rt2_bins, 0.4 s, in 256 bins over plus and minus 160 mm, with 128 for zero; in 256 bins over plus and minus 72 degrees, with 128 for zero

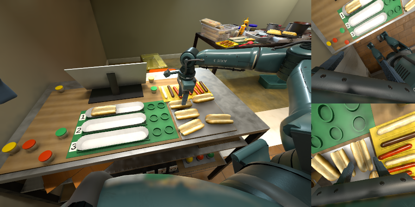R 467 -341 71, -1 0 -100, 94 -33 -1, 58. L 351 140 374, 0 -1 -100, -80 -60 1, 110. Base. Head -24 44. Camera 104 -33 476, 66 -29 -70, -41 -91 0

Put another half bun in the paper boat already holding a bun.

0 128 128 126 128 128 129 120 128 128 128 128 128 128 0 128 128 128 128 128
